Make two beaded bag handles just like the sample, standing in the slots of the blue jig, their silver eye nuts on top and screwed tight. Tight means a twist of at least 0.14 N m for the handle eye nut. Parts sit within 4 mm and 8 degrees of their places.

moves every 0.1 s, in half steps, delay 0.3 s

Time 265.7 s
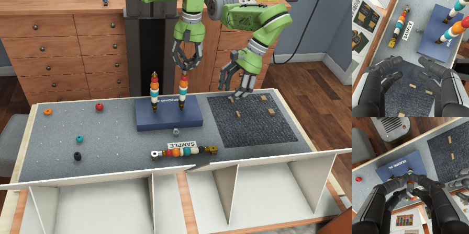C546 R515631442500600500596500473000t518492646i518505646m482513647r482489647e465588498 L551645424463590478450500586031t518523647i518477647m482476646r482524647e547610507

hold
R498500501499518498500
R503500501499532498500t500502499i500496498e504508495 Le501498497
R501498502500524500500
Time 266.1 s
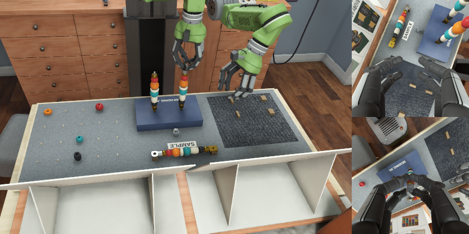C546 R515631442500600500595500469000t518492646i518505646m482513647r482489647e465588498 L551645424463590478450500586031t518523647i518477647m482476646r482524647e547610507

hold
hold
hold
R497500502500490500500t500502499 Lt500497500i500503500m500502500r500497500
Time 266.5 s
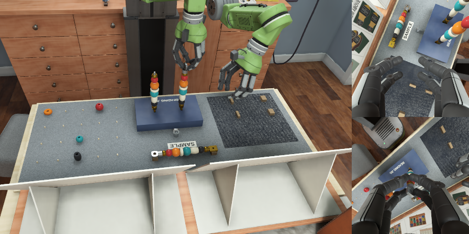C546 R516631442500600500590500455000t518492646i518505646m482513647r482489647e466588498 L551645424463590478450500586031t518523647i518477647m482476646r482524647e547610507

R495500503500478500500t500498499i500502499m500497498r500503498 Lt500496500i500504500m500504500r500495500
R493498504500470500500t500490500i500512500m500504499r500495499
R491498505500466500500t500486501i500518501m500510500r500489500 Lt500498499i500503499r500497499
R490498503499462498500t500488501m500511500r500488500 Lt500494498i500508497m500508498r500492497
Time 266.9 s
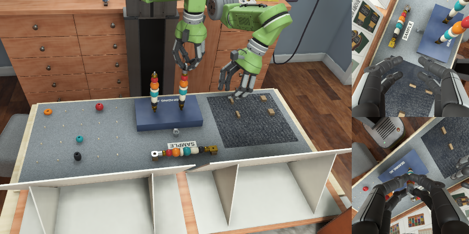C546 R515631442500600500593500463000t518491646i518505646m482513647r482489647e466589497 L551645424463590478450500586027t518521647i518478647m482477646r482522647e547610508

R490500503500460500500m500508500 Lt500499500i500501500m500501500r500499500
R492500502500462500500m500503500r500496500 Lt500497499i500504499m500504499r500495499
R492496502500464500500r500499500 Lt500503501i500497502m500498501r500503502
R492480502500470500500 Lm500498501r500503501
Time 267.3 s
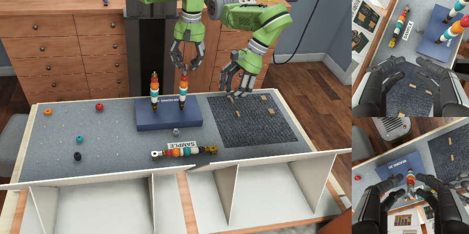C546 R514631442500600500599500490028t518478647i518522647m482523646r482478647e465590498 L551645424463590478450500586016t518516645i518484645m482483645r482516645e547610507

R488466500500478500500 Li500497501
R471460489497498499500
R446466478496516500500
R424478468494530501500
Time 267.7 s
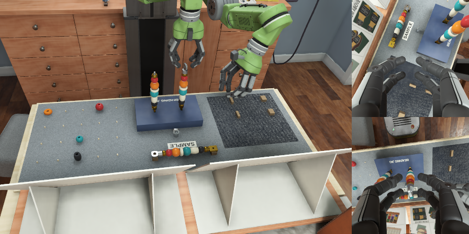C546 R513628442500600500599500512030t518477647i518523647m482523646r482477647e464589498 L551645424463590478450500586021t518519646i518482647m482481646r482518646e547610507

R410492460494536501500 L493500500502500499500
R410502460496538500500e466514490 L475506493503504494500e500496493
R416506463500538500500 L453514486506508490500
R424510465504538500500 L432520479507510484500
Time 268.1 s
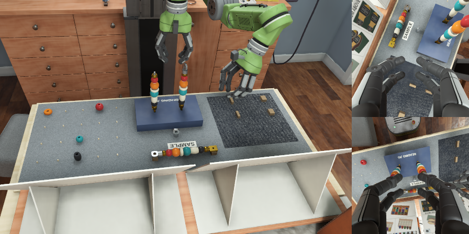C546 R499623435500600496600500494030t518477647i518523647m482523647r482477647e458587498 L550645424463590479450500586022t518519646i518481646m482481646r482519647e547609507

R433512468506538499500 L419522473510512481500
R440516472508538498500 L415526473510514478500
R445518474510538497500 L415526473509514479500
R449520476512536493500 L416528475507512480500
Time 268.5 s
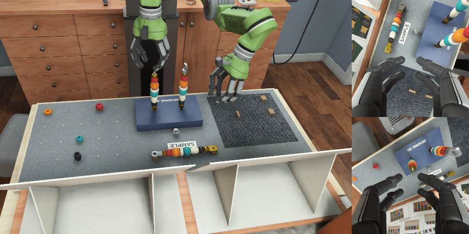C546 R482625427500600498594500466030t518477647i518523647m482523647r482477647e452587495 L538650420472595487456499590022t518519646i518481646m482481646r482519647e541608502

R450520478511536491500 L419528476507512480500
R453522479511536491500 L421528476507512480500
R456522479511534491500 L424532477505512481500
R456522479512534489500 L431542480503512482500
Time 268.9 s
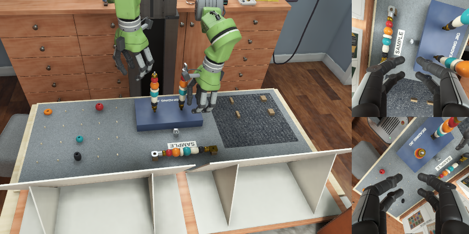C546 R471630421505600506581500441030t518477647i518523647m482523647r482477647e447586490 L521656414486599496465499594022t518519646i518481646m482481646r482519647e530606493

R456522479511536487500 L443552485501510486500
R454522480508536486500 L468556493499506491500
R455522482506534487500 L491554501
R455522482506534487500 L502532503
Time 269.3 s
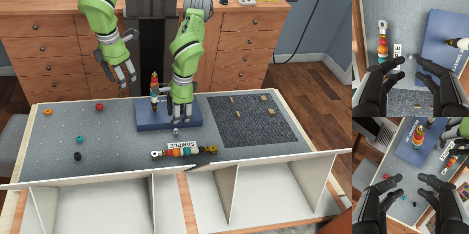C546 R462635416516598513563500422030t518477647i518523647m482523646r482477647e441585484 L506665409499600501473499596022t518519646i518481646m482481647r482519647e520603486

R457522481506536487500
R457524481505536485500
R455522482504534484500
R459520485504530486500
